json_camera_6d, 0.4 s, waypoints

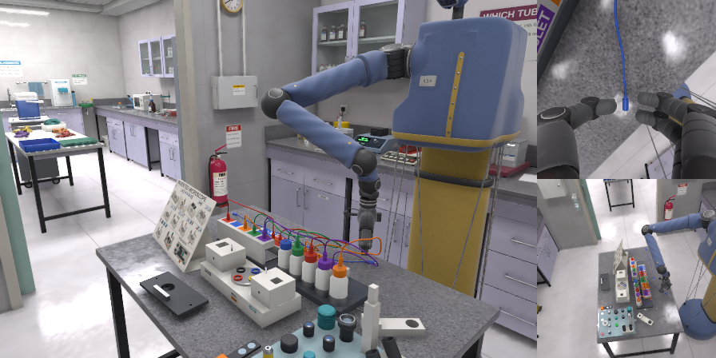R 362 268 1396, 1 96 27, 27 -27 93, 28, tips 0 -26 158, 15 24 160, -15 25 160. Base. Camera 690, -1 -96 -27
{"arm": {"position": [0.362, 0.268, 1.396], "rotation": [-0.964, -0.065, 0.259, 0.267, -0.267, 0.926], "gripper": 0.028, "thumb": [0.000, -0.026, 0.158], "index": [0.015, 0.024, 0.160], "middle": [-0.015, 0.025, 0.160]}, "base": [0.000, 0.000, 0.000]}

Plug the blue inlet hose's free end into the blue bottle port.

{"arm": {"position": [0.364, 0.275, 1.395], "rotation": [-0.982, -0.042, 0.183, 0.188, -0.272, 0.944], "gripper": 0.028, "thumb": [0.000, -0.026, 0.159], "index": [0.015, 0.024, 0.160], "middle": [-0.015, 0.025, 0.160]}, "base": [0.000, 0.000, 0.000]}
